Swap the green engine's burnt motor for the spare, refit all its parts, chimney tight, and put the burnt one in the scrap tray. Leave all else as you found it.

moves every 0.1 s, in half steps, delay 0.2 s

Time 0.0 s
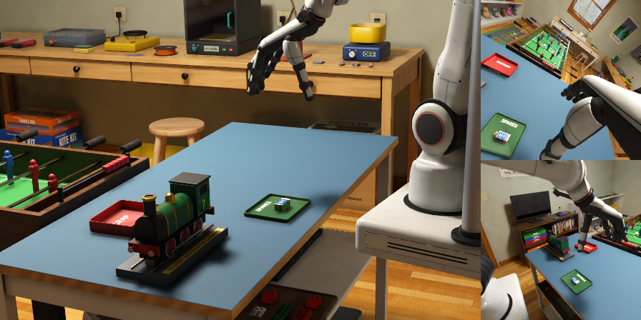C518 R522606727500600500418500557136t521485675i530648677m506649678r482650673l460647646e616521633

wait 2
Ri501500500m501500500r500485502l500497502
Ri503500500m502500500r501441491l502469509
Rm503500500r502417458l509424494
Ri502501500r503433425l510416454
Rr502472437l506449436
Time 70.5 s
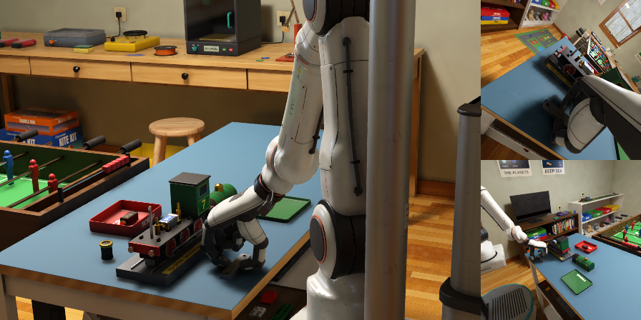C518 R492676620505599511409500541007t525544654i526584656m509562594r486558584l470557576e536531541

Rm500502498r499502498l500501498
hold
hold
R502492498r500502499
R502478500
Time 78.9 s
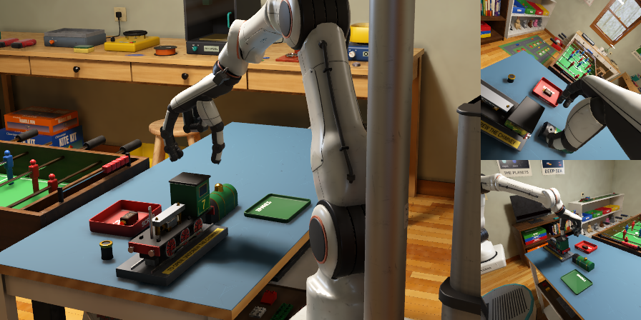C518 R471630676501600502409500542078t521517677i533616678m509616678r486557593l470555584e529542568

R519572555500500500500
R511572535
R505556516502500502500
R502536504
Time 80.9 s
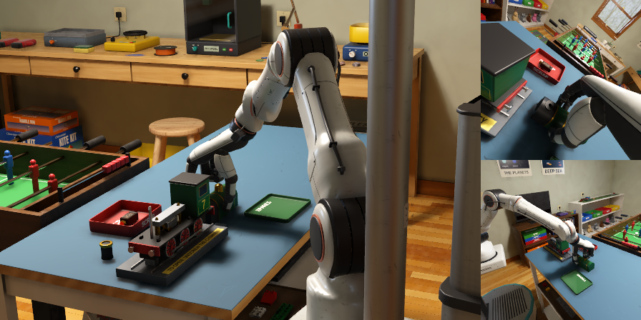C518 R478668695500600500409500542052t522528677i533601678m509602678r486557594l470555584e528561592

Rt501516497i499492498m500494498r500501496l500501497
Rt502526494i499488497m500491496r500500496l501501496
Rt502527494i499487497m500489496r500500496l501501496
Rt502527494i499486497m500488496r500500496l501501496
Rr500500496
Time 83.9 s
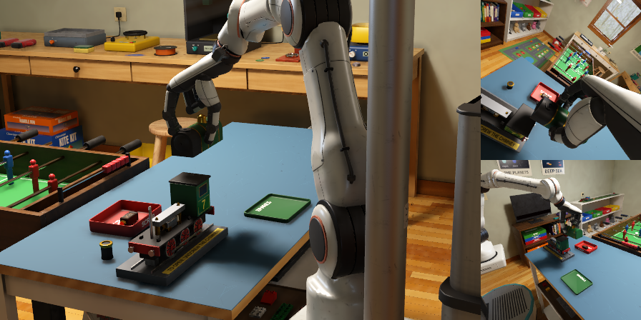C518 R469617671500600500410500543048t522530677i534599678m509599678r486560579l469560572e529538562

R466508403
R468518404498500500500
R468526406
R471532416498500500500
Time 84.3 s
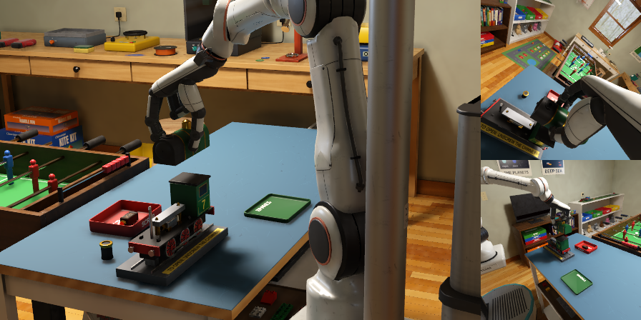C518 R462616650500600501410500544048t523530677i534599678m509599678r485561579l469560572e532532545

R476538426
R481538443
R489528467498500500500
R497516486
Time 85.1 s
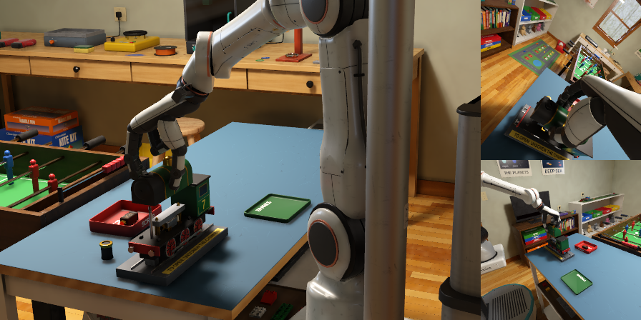C518 R454628627501600500411501545048t523530677i534599678m509599678r485561579l469560572e535530532

hold
hold
R502498502
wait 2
R500498500
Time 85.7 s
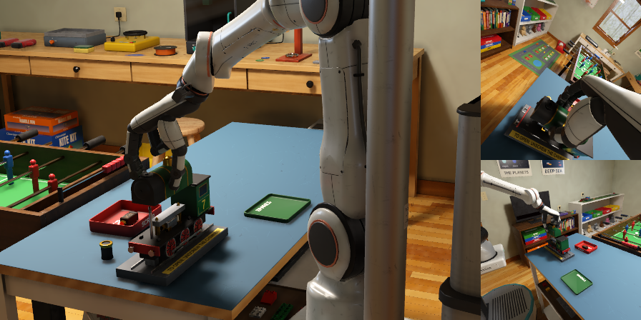C518 R454628627501600500411501545048t523530677i534599678m509599678r485561579l469560572e535530532

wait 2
R500506500500498500500
R500516502500496500500
R500534502
R502544500t501527494
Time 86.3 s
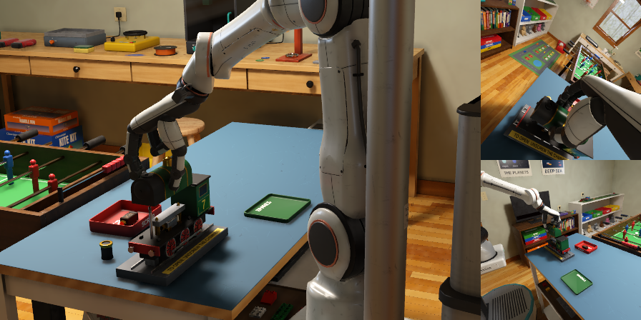C518 R453629628501600499410501544048t523530677i534599678m509599678r485561579l469560572e534530534

R502548498
R502540500
R502528500
R502514498
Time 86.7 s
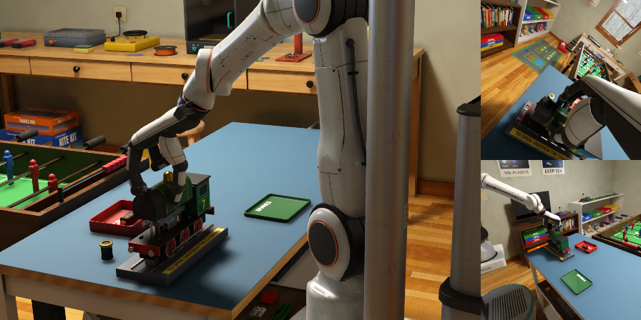C518 R453638628501600499410501543048t522530677i534599678m509599678r485561579l469560572e533530537

hold
R500498498
R500498500
hold
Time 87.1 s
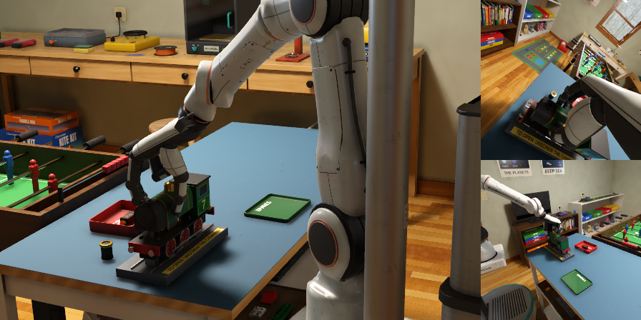C518 R453642628501600499410501543048t522530677i534599678m509599678r485561579l469560572e532531538

hold
R502498498
R502500498
R502504498
R502506498
R502508500
R500508500
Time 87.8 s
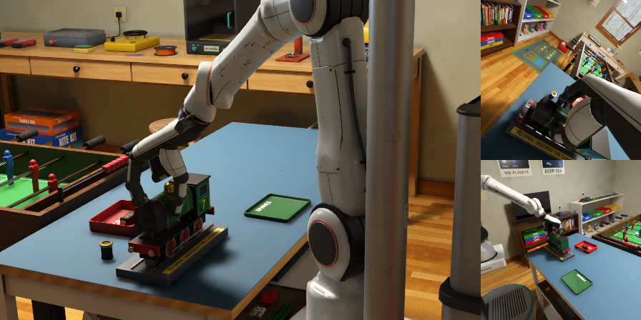C518 R453643628501600499410501543048t522530677i534599678m509599678r485561579l469560572e532531538

R500508500
R502508498
R502508498
R502508500
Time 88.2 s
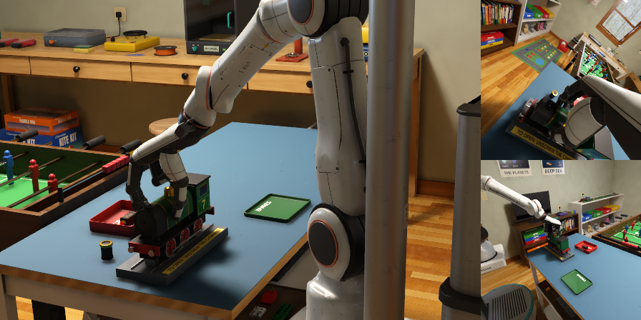C518 R453645628501600499410501543048t522530677i534599678m509599678r485561579l469560572e531531540

R500508500
R502508500t503527494
R502506498
R502506498
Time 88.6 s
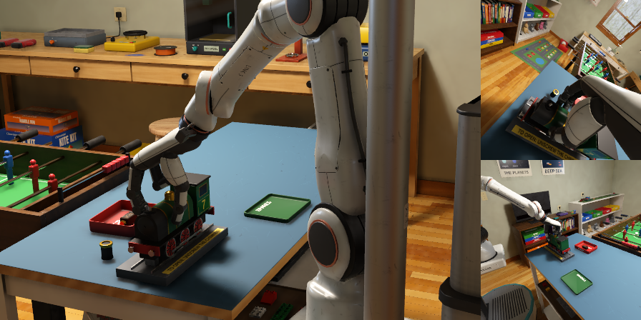C518 R453648628501600499410501543048t522530677i534599678m509599678r485561579l469560572e531531541

R500504498
R500498500
hold
hold
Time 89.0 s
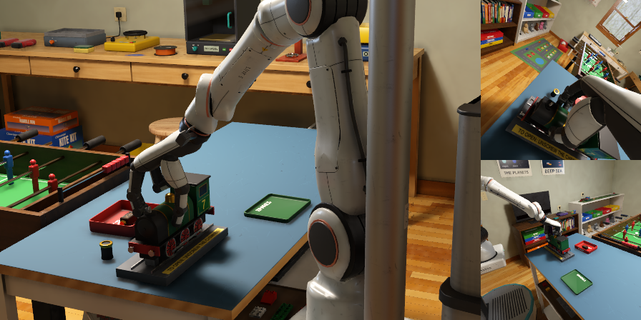C518 R454649628500600500410501543048t522530677i534599678m509599677r485561579l469560572e530531541

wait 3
Rt503526494m499489497
R502500498t501512498i499493499m499495499
Rt500499500i500501500m501500500
Rm501501500
R500500500t500499500i500502500m500502500
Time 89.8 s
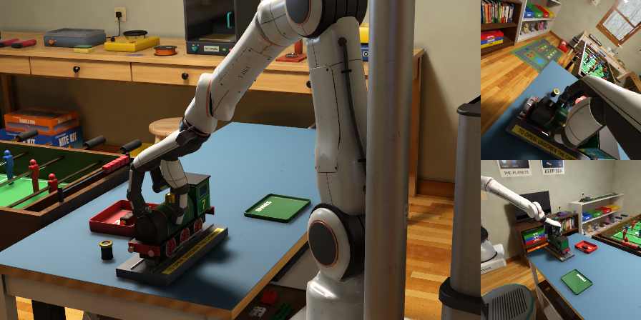C518 R454648628501600500410501543049t522529677i534599678m509599678r485561579l469560572e530531541

Rt500499500i500502500m500502500
R500498500t500497500i500503500m500503500
R502490498t500493500i500509500m500508500r500499502l500500503
R502478498t499495500r500497509l501497507
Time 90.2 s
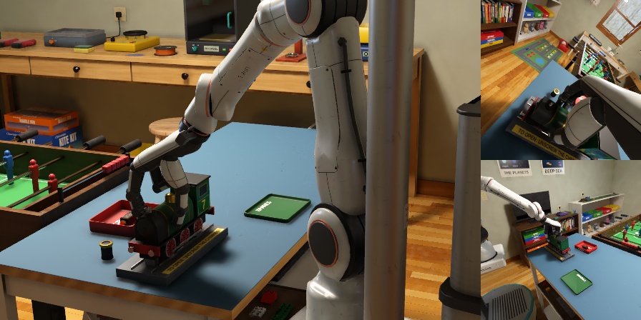C518 R453649628501600499410501543054t522526677i534602678m510602678r485561579l469560572e530531541

R502456500t499499500m499505500r500498506l502495506
R500438500r500499504l501498506
R498420500r501498505l500501504
R490414503l500501504
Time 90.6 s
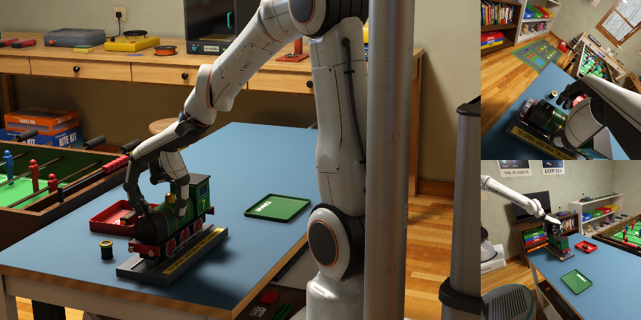C518 R453642628500600500410501543067t521522677i534610678m509610678r486558586l469556579e532531539

R469428511r500499504
R447458518r500500503l501499501
R430496524r500501502l501499501
R422528527r500501502
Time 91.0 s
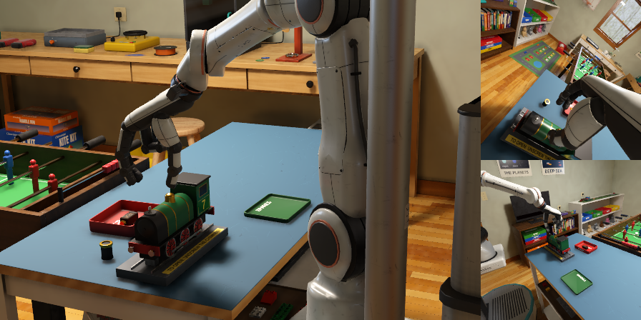C518 R449626629500600500410501543066t521522677i534610678m509610678r486556592l469557583e534530535

R424554526
R432566524502500504500
R443578519
R455582514
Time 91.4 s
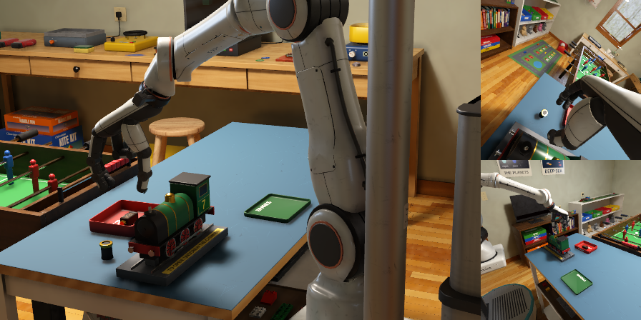C518 R432633635502600499410502543066t521523677i534610678m509610678r486557594l470556584e524533546

R469580511
R480574506
R490556503502500502500
R498532500
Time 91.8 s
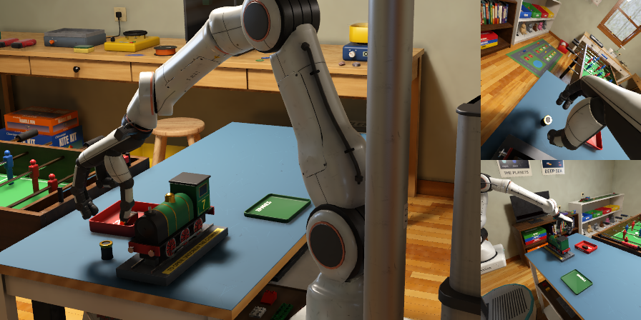C518 R423651638501600499410501543066t521523677i534610678m509610678r486557594l470556584e515539556

R502514500
hold
hold
hold
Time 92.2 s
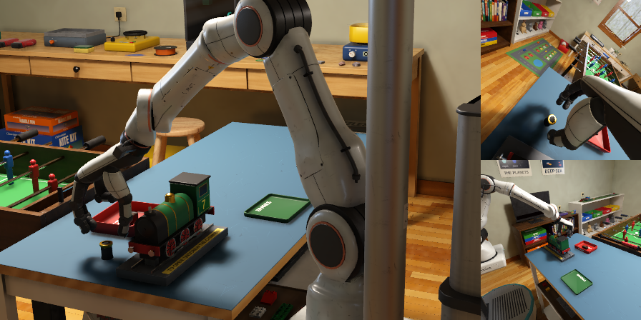C518 R422657638501600500410501543066t521523677i534610678m509610678r486557594l470556584e512541559

R500510498t500506500i500493500m500494500
R498524496t500512500i500488500m500489500
R498538496t500512500i500487500m500488500
R500544498t500511500i500486500m500488500
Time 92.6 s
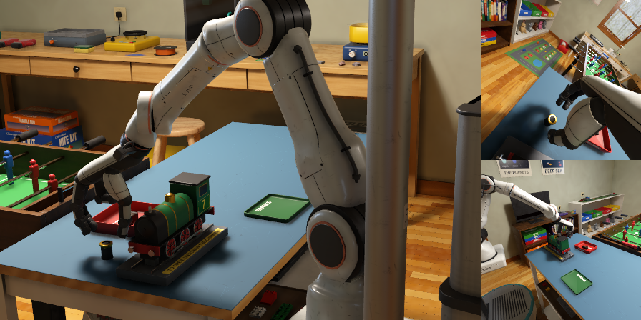C518 R422659638500600500410500543059t521526677i534606679m509606678r486557594l470556584e512541559

R502536498t500511500i500486500m500488500
R502524498t500511500i500486500m500488500
Rt500512500i500492500m500489500
Rt500505499i500495499m500494499
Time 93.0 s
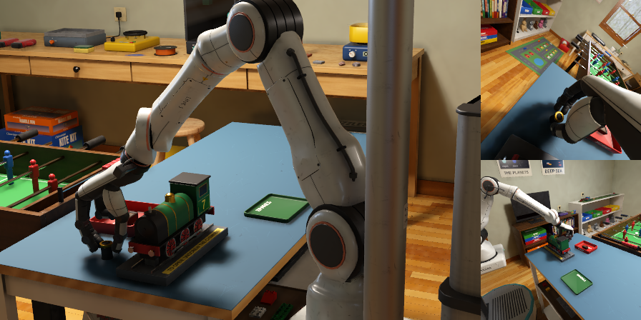C518 R422668638501600500410501543026t521541677i534588679m509590678r486557594l470556584e509544562

Ri499495498m500499499
Rt501510496i498492497m500496497r500500497l500500498
Rt501515495i498492497m500495497r500500496l501500496
Rr500500496l501501496
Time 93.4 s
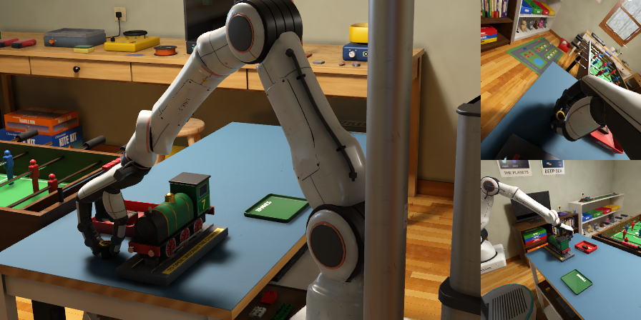C518 R422668638500600500410500543017t521545677i534582678m509584678r486557594l470556584e508544563

Ri498492498m500494498r500500496l501501496
Rr500500496l501501497
Ri498491497r499500496l500501497
Rr499501496l500501497
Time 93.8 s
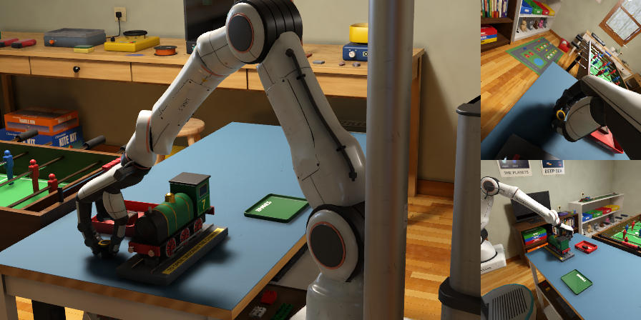C518 R422668638500600500410500543015t521547676i534582679m509584678r486557588l470557579e508544563

Rt502514497r500501496l500501497
Rr500501496l500501497
hold
R502490500t502515496i498491497r499502498l500501498
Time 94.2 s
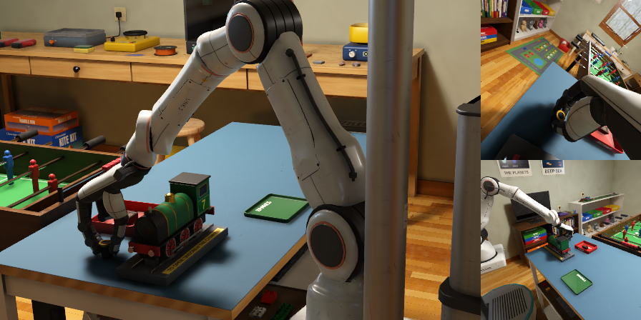C518 R422668638500600500410500543015t521546677i534582678m509584678r486558582l470558575e508544563

R502478500m499493497
R504458498500498500500t502516495i498490497r500502498
R507440493500496500500r500502499
R515424489500492500500t502517495r500502499
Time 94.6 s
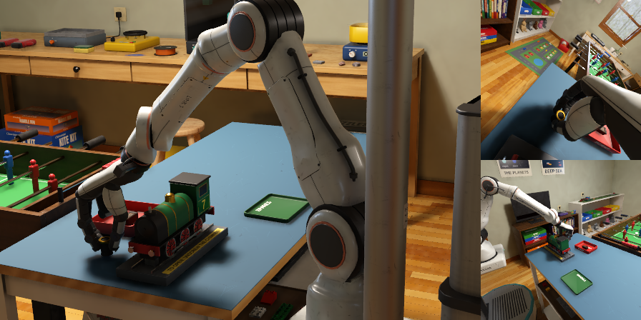C518 R422665638500600500410500543015t521546677i534582678m509584678r486559581l469559573e509544562

R527412482500488500500t502518494i498489496m500492496
R538414473500482500500
R543418466498476498500t502517495
R551424464498472498500
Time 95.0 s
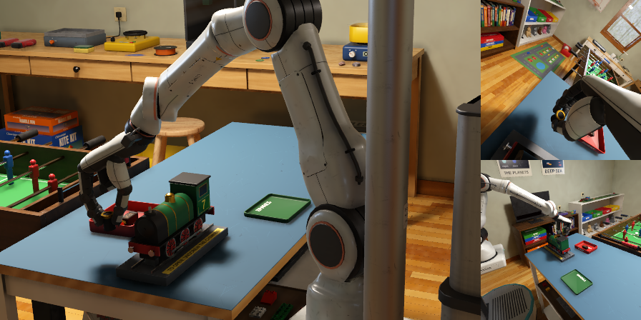C518 R426648635500600501407499536015t521547676i534582679m509584678r486561580l469559572e515538555

R557428459498470498500
R560438455498470498500
R562450453496468498500
R561470457496468498500
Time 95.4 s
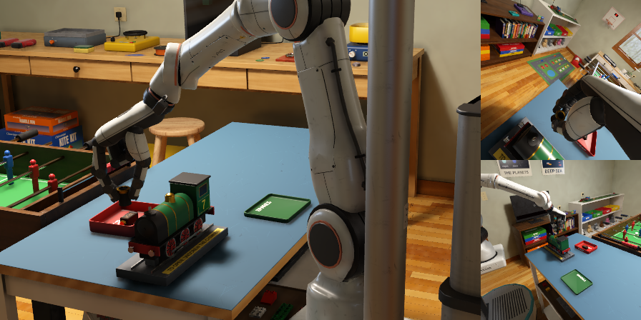C518 R437632627500600502401499516015t521547676i534582678m509583677r486561580l469559572e525533546

R553488461496472498500
R532508475496482498500
R517518489
R506514496498496498500
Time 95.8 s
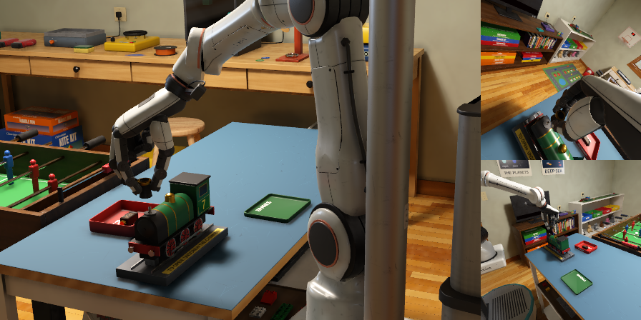C518 R448627618499600501400499495015t521547676i534582678m509583677r486561580l469559572e531531539

R502504498498498498500
hold
hold
R500500500498500500500
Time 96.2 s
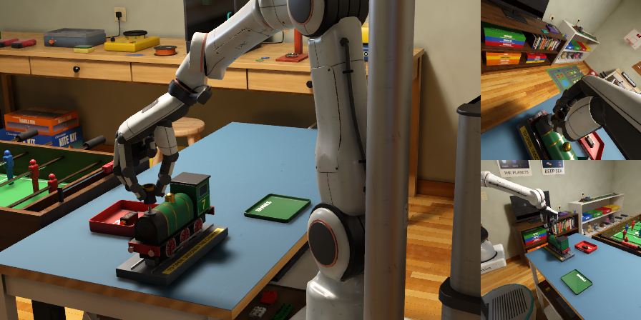C518 R450629617500600500400500493015t521547676i534582678m509583677r486561580l469559572e531531540

R500500502494500502500
R500502502
R500504502
R500508500
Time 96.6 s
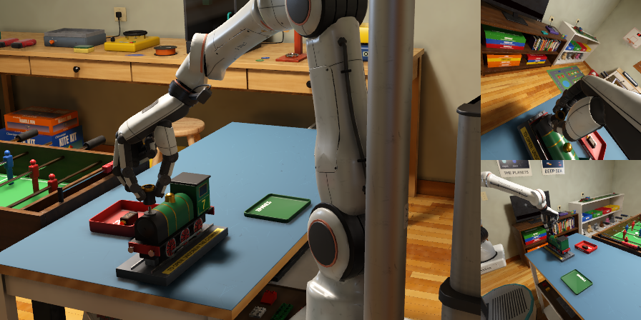C518 R449630618499600497400499493015t521547676i534582678m509583677r486561580l469559572e530532541

R502510498
R502508498
R502508500
R502508500
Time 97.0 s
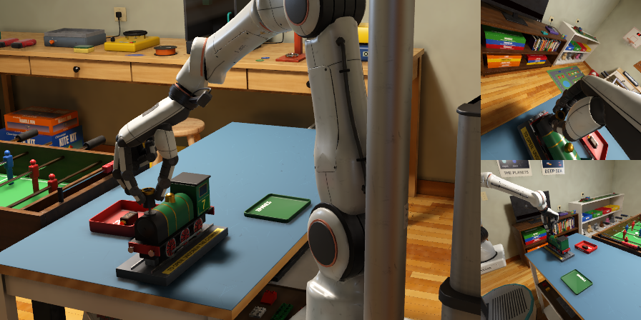C518 R449632618499600497400499493015t521547676i534582678m509583677r486561580l469559572e530532542

R502508500
R502508500
R502508498
R500506498
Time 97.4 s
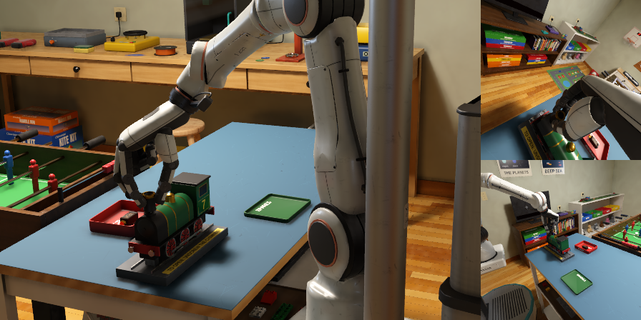C518 R449634618499600497400499493015t521547676i534582678m509583677r486561580l469559572e530532543

R500498500
hold
hold
hold
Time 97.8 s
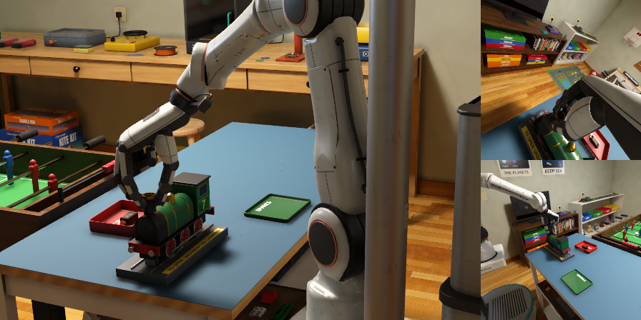C518 R449634618499600497400499493015t521546676i534581678m509583677r486561580l469559572e530532543

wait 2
R500500498t501509498i499495499m500497499
Rt501500500i500499500m500499500
Rt500499500i500501500m500501500
R502500500t500499500i500502500m500502500
Rt500499500i500503500m500503500
R504500498t500498500i500503500m500503500
R517502489502500500500t500496499i500508499m500505500r500497504l501498503
R527504486506500498500t500498499r500496505l501496505
R521504508i500504500m500502500r500498508l501497507
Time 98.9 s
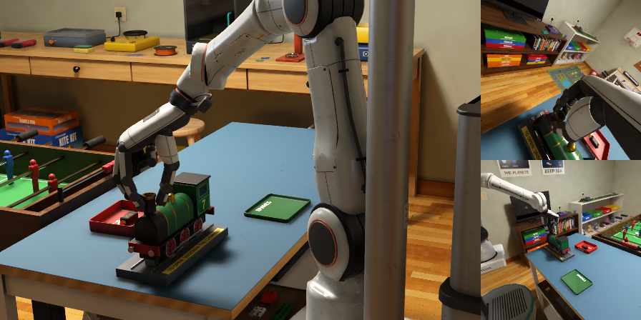C518 R449634618499600497400499493021t521543677i534585679m509586677r486561580l469559572e530532543

R509504531t500501500r500499505
R502504550t500501501i499499500m500494499r500500503
R496502552i498495499r500500503l500500502
R478502522502500500500i497491498m500499500r500500503l500500502
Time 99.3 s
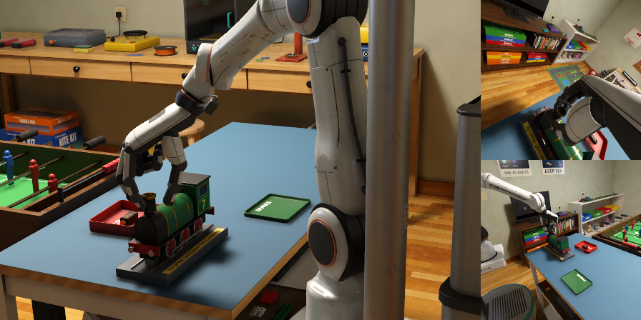C518 R452635619500600499400500493032t521541676i536596679m509593678r486558588l470556580e531532542

R458500479i499494499r500500503l501500503
R471498438i500499500m500501500r500500503
R497498418i501501500r500500503l501500502
R530496429
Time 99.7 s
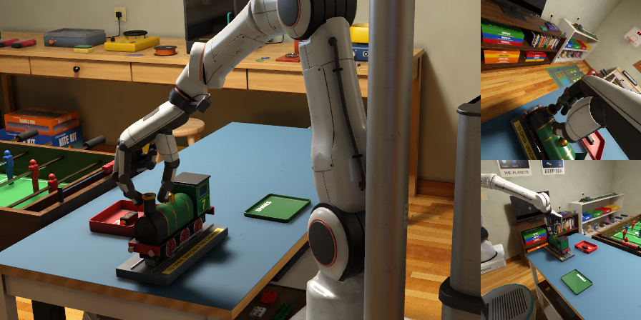C518 R448636624500600499400500493027t521542677i533590678m509590678r486557591l469555582e527533547

R549498458t506507499i500501500l500500501
R539498505t502502499
R513500537
R499500554t499499500
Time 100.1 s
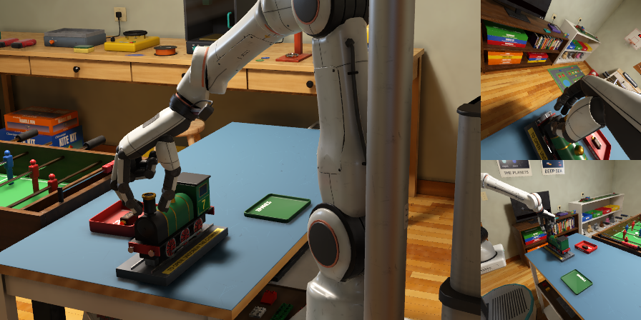C518 R452635611500600501400500493028t521542677i534591678m509591678r486557594l470555584e533530535

R501500562m499493498
R501500558m499491497
R496500552m500494498
R478500522i498491498m500499500
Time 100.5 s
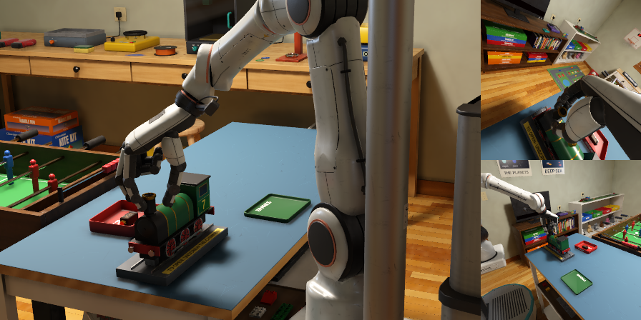C518 R452635619500600499400500492032t521542676i535596679m509594679r486557594l470555585e530532542

R460498481i499494499m500502501
R469498438i500499500
R497498418i500501500
R532498429
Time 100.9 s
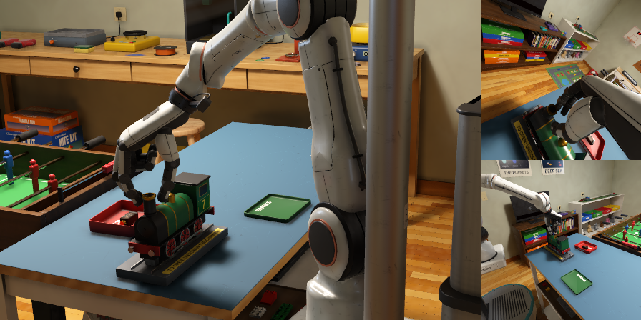C518 R446635622500600499400500493027t521541677i533589678m509590678r486557594l470555585e528532545

R549498458t506507499
R539498505t502502500
R513500539t500501500
R500500554
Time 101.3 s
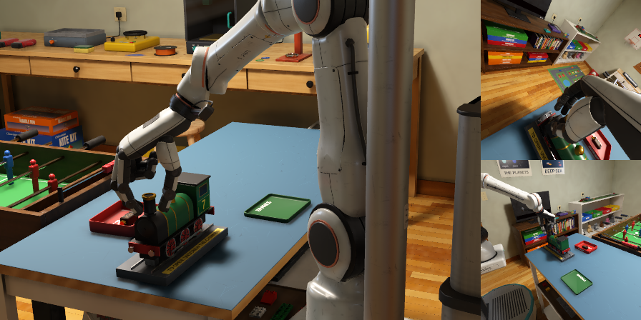C518 R452635610500600501400500493028t521541677i533591678m509591678r486557594l470555585e533530535

R501502560m499493498
R501500556m499490497
R497500554m500494498
R478502522i499491499m501500500
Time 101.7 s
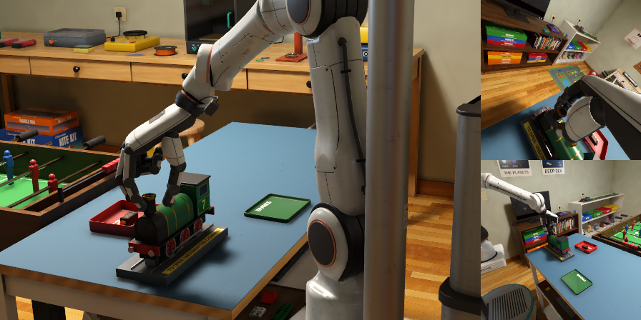C518 R452635619500600499400500492031t521542677i534595679m509594679r486557594l470555585e531532542

R460500481m500502501
R471498440i500499500
R499498418i500501500
R532498429
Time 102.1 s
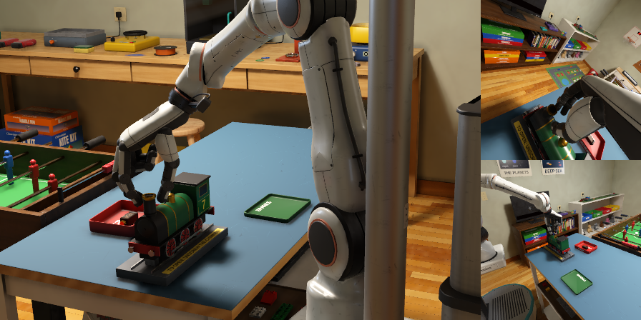C518 R447636624500600499400500493026t521542677i534590678m509590677r486557594l470555585e527533547

R549498460t506507499i500501500
R539498505t502502500
R513498537t501500500
R499500554t499499500m500498499
